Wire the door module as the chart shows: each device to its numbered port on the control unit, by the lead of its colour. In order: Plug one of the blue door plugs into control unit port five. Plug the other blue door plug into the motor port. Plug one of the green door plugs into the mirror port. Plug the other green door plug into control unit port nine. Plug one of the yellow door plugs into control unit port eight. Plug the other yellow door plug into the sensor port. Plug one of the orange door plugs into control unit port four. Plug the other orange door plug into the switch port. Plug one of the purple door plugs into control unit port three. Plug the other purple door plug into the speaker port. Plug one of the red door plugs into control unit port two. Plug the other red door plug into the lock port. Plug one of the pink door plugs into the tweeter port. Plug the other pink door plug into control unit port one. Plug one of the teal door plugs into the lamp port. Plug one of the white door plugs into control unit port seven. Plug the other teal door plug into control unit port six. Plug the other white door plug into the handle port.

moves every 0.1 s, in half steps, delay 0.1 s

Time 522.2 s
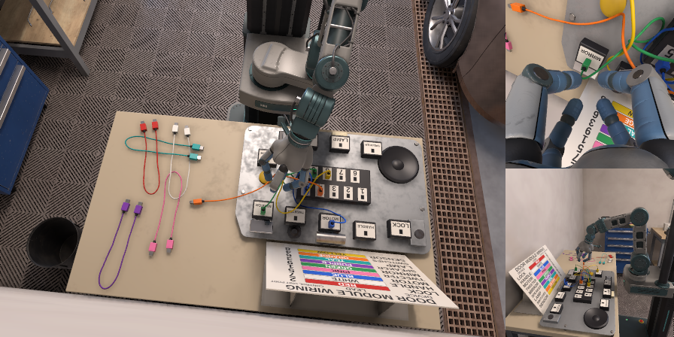C568 R517724332473590466583504444034t500473657i527500658m500526657r473500658e556642418

R423502498476568496500
R425500497475568497500
R421502494474566499500
R420506496474566499500e486514464
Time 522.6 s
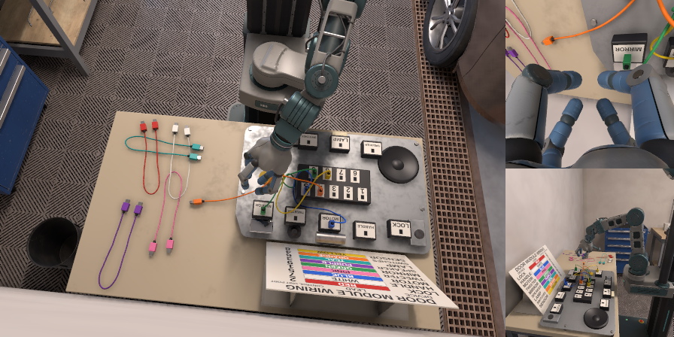C568 R498725331457585468540486410034t500473657i527500658m500526657r473500658e553643412

R417510496471566500500
R417514496470566501500
R414522494471566504500
R412532493472564505500
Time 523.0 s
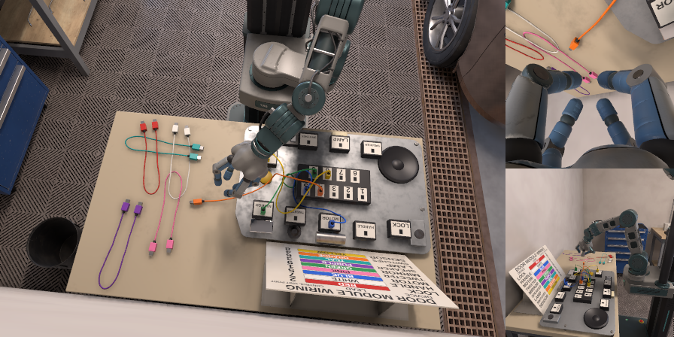C568 R480728330443578476494467406034t500473657i527500658m500526657r473500658e548646402

R411550495474562506500
R416566495477558506500
R436578494487544505500
R462578495499526502500
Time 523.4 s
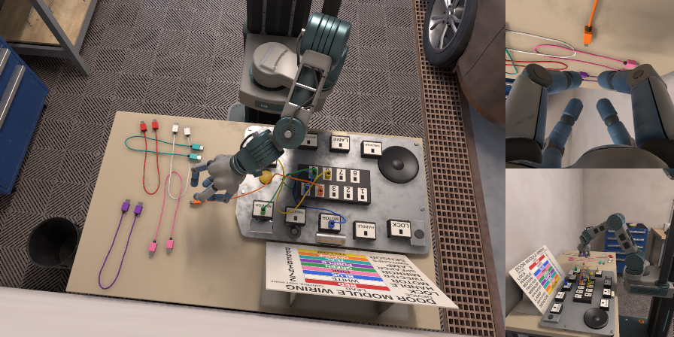C568 R463740330433573490460452422034t500473657i527500658m500526657r473500658e539654384

R482562497504510501500
R493540500506504499500
R500520500e498516492
hold
